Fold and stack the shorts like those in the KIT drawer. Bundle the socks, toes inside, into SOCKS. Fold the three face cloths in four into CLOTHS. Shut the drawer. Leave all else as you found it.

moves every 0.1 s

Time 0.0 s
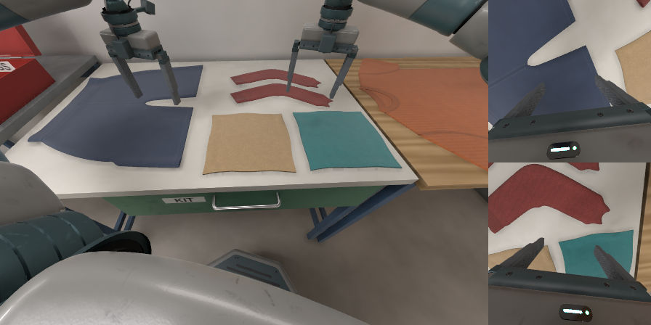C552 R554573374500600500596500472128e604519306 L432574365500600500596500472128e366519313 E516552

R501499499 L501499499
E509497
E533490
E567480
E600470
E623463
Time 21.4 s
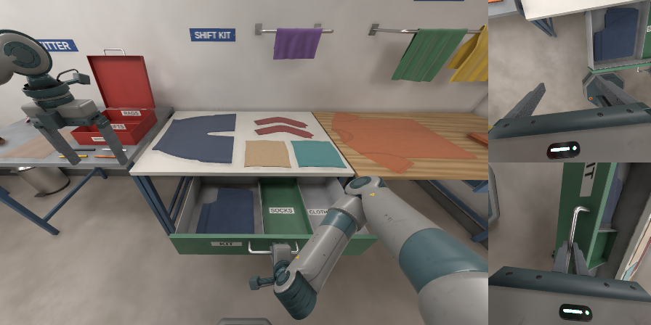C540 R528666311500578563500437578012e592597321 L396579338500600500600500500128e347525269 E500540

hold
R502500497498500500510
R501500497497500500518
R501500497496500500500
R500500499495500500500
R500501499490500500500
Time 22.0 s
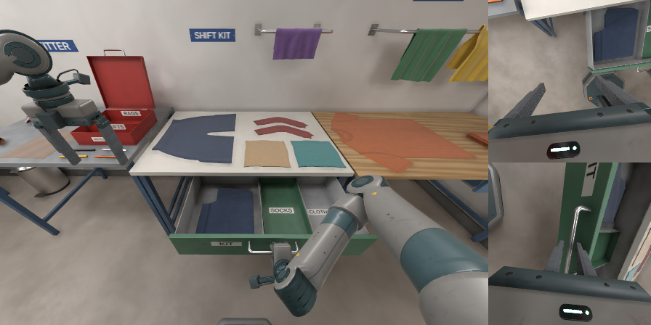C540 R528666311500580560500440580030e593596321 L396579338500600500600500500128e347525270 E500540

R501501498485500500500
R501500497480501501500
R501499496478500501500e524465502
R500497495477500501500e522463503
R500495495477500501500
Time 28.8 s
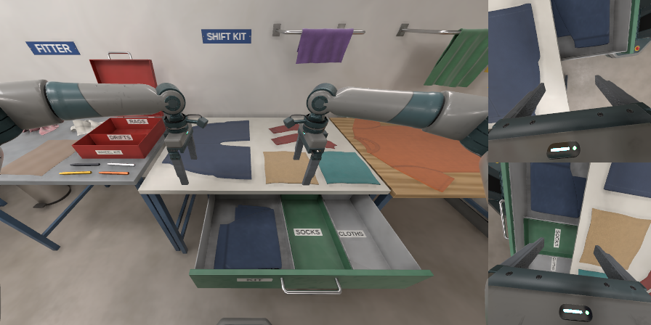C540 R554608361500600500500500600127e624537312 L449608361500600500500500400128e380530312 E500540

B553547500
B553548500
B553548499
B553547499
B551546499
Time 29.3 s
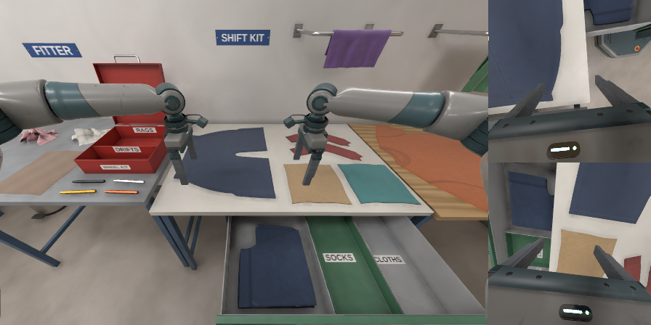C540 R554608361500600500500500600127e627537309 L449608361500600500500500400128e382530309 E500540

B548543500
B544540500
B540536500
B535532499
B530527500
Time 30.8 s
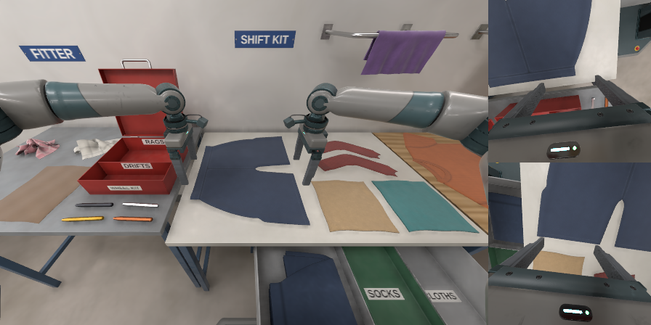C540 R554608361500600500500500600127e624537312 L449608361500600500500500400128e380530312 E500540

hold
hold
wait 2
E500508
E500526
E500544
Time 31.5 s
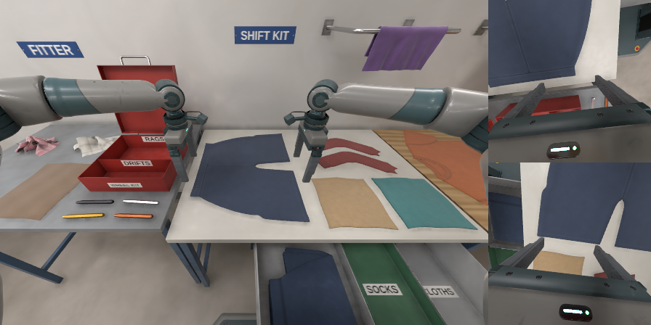C542 R554607361500600500500500600127e624536312 L449607361500600500500500400128e380529312 E500542

E500548
hold
hold
hold
hold
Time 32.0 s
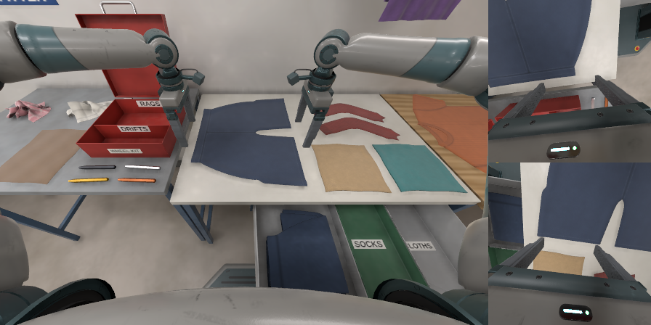C552 R554603363500600500500500600127e624532314 L449603363500600500500500400128e380525314 E500551

hold
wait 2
R501507520 L499507519
R503515540 L499515539
R504523556 L499523555
R504526560e468517523 L499527558e533521525
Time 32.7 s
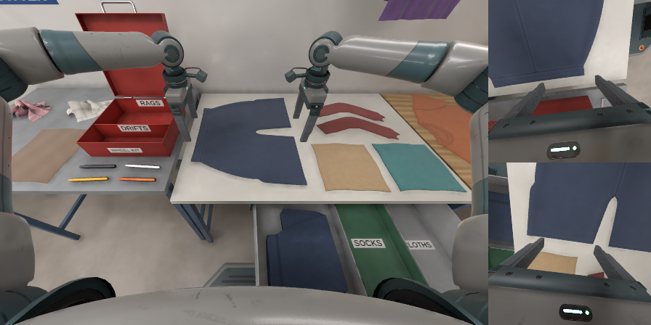C552 R555608375499600499500501600127e620535318 L449608376500600500500500400128e384528318 E500551

R504527557 L499527555e533521523
R504526552 L498526550e533520521
R503525546 L498526545
R503526542 L499526541
R502527538502499499500 L499527537501499500500
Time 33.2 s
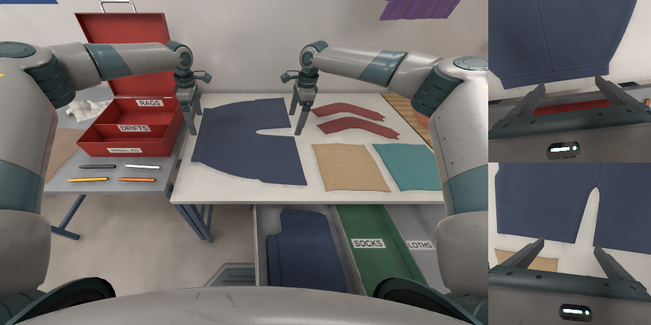C552 R556619395499600499500501600127e607542326 L448619395500600499500499400128e396537326 E500551

R502527533 L500527532
R501527527 L500527526
R501527521 L500528520
R500528516 L500529516
R500530512 L500530513
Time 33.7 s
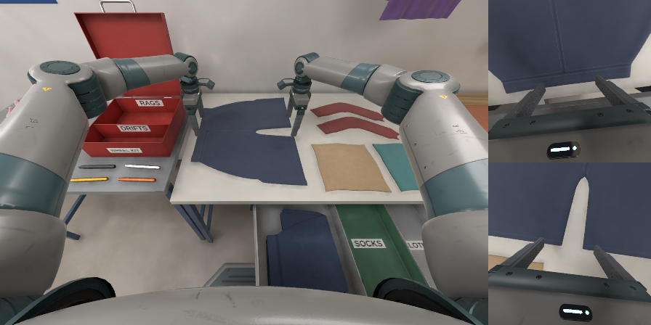C552 R556630405500600500499500600127e597550330 L448631405500600499501499400128e406546331 E500551

R500529509 L500529509
R500527506 L499527506e516518505
R500521503e486514505 L500522503
R500517500e489511504 L500516501
R500511500e491506502 L500511499
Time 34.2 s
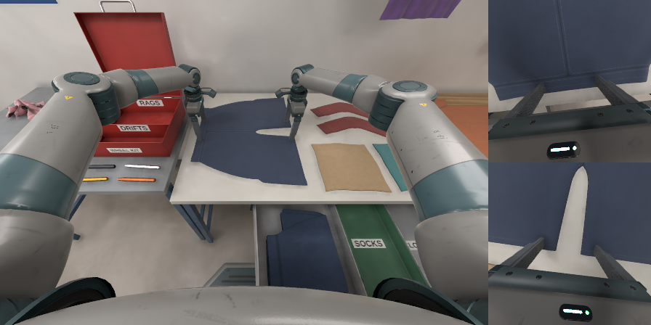C552 R556640407500600500499500600127e593556331 L448640407500600500501500400128e410552332 E500551

R500507499e492507503 L500507498
Re494506502
R500502498 L500502498
hold
hold
hold
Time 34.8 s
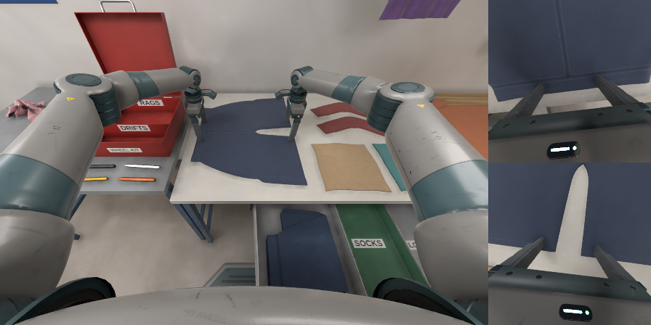C552 R556641408500600500499500600127e592557332 L448641407500600500501500400128e411553333 E500551

R500501499500500500490 L500502499500500500490
hold
hold
hold
R500501499500500500492 L500502498500500500492
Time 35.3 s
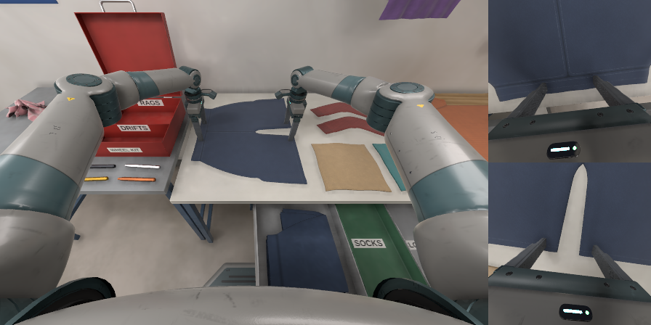C552 R556641408500600500499500600117e592557332 L448641407500600500501500400118e411553333 E500551

hold
hold
hold
R500501498500500500490 L499502498500500500490
R500501498500500500490
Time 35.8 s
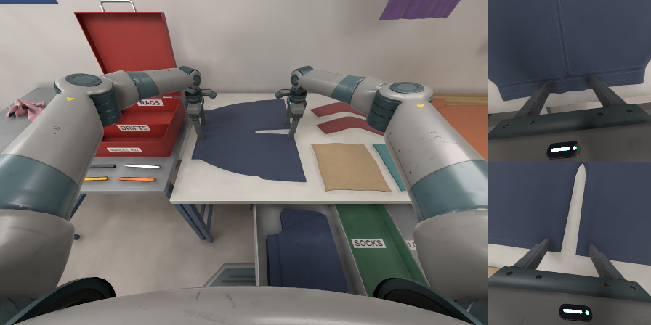C552 R556641408500600500499500600100e592557332 L448641407500600500501500400100e411553333 E500551

hold
hold
R500501499500500500492 L499502499500500500492
hold
hold
hold
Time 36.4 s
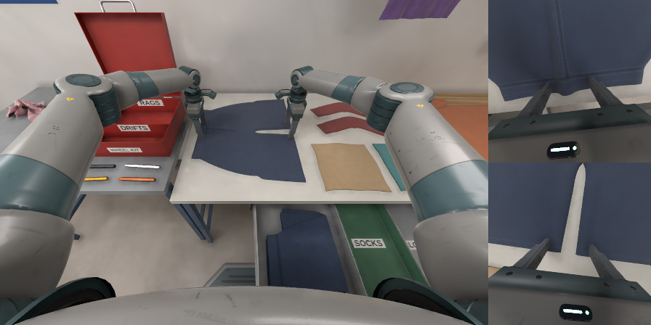C552 R556641408500600500499500600100e592557332 L448641407501600500501500400093e411553333 E500551

hold
hold
R501501498500500500490 L499502499500500501490
R501501498500500500490
hold
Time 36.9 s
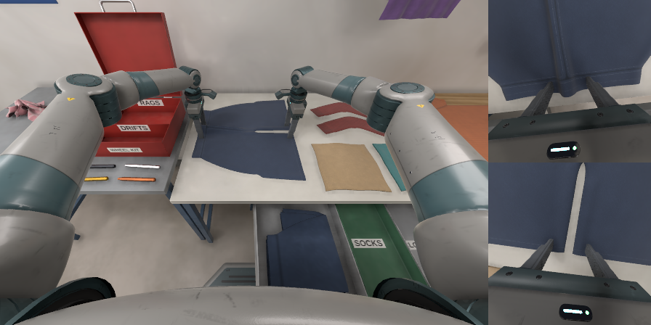C552 R556641408500600500499500600082e592557332 L448641407500600500501500400083e411553333 E500551

hold
R500501498500500500493 L499502498500500500492
hold
hold
hold
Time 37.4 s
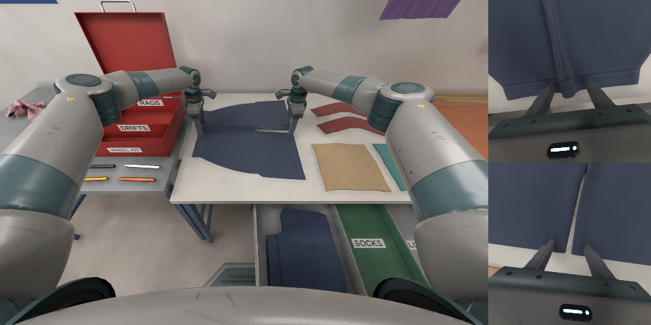C552 R556641408500600500499500600075e593557332 L448641407500600500501500400075e411553333 E500551

R500501499500500499490 L500502498500500500490
hold
hold
R500501499500500500500
R501501499500500500492 L499502498500500500492
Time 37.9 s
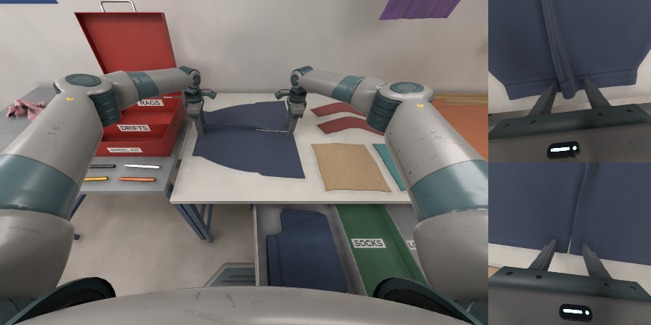C552 R556641408500600500499500600057e592557332 L448641407500600500501500400057e411553333 E500551

hold
hold
hold
R500501498500500500490 L499502499500500501490
R500501498500500500490
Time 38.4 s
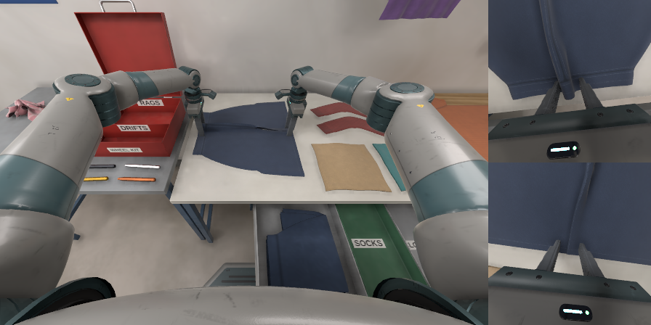C552 R556641408500600500499500600047e592557332 L448641407500600500501500400047e410553333 E500551

hold
hold
R500501499500500500492 L499502498500500500492
hold
hold
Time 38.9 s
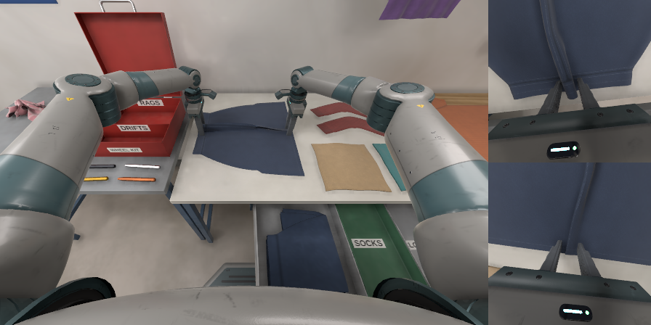C552 R556641408500600500499500600039e592557332 L448641407500600500501500400039e410553333 E500551

hold
hold
R501501498500500500494 L500502499499500500493
hold
hold
hold
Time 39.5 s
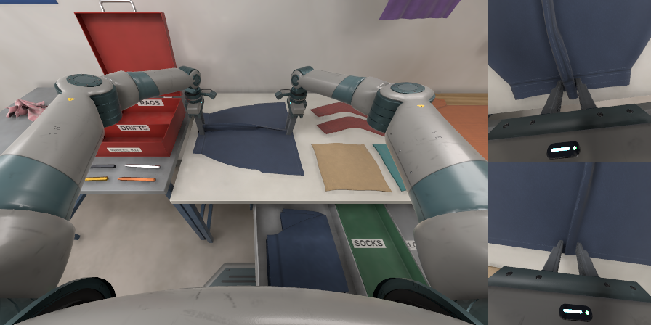C552 R556641408500600500499500600033e593557332 L448641407500600500501500400033e411553333 E500551

hold
R500501499500500500493 L499502498500500500493
hold
hold
hold
